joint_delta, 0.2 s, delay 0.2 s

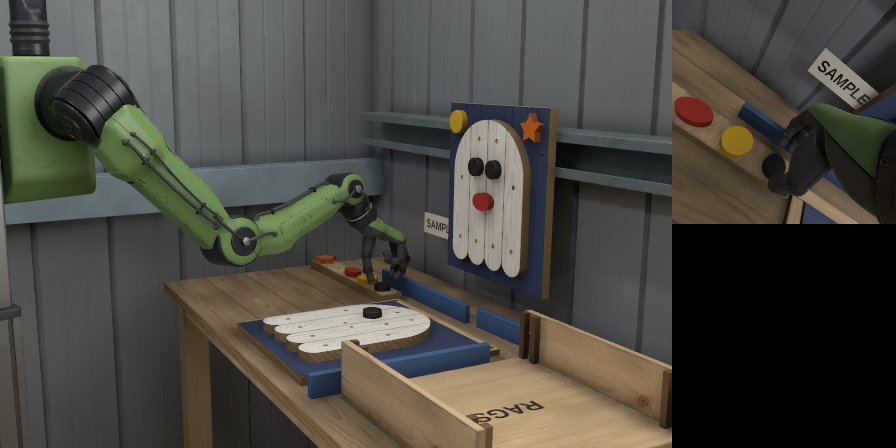R joints 37 10 73 -73 13, 674 -263 53, 0 0 -100, 96 -29 0, 43, tips 15 17 124, 24 76 126, 6 75 125, -10 40 66. Torso joints 739. Base. Camera -589 -1372 486, 70 69 -19, 70 -71 0

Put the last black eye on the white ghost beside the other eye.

R493498481527502501t500500500r500500500 B500500500
